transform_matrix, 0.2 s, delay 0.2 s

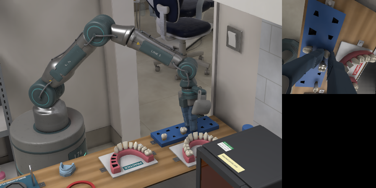R 690 74 31, 13 -10 -99, 78 -60 16, 15. Camera 1175 -1347 958, -40 80 -46, 90 43 -4
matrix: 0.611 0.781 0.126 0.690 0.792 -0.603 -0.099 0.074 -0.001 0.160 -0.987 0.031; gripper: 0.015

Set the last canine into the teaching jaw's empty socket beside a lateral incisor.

matrix: 0.611 0.781 0.128 0.690 0.792 -0.603 -0.098 0.074 0.000 0.161 -0.987 0.043; gripper: 0.000
